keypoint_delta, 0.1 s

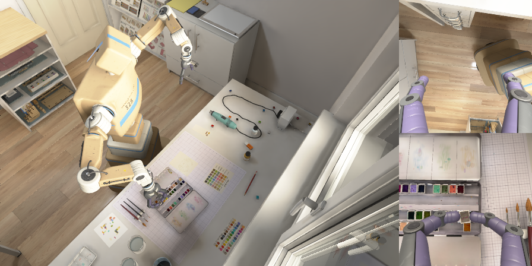R -175 1361 441, 30 91 -27, -70 1 -71, 13, tips 0 -16 130, 0 14 131. L -56 1214 1246, 0 100 0, -47 0 -88, 126, tips 0 75 146, 0 -74 147. Base. Camera 1406, 2 84 55, 100 -2 0

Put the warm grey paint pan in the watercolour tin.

R504501497495500495501500502t500501500i500498499 L500500500500500500500500500 B500500500
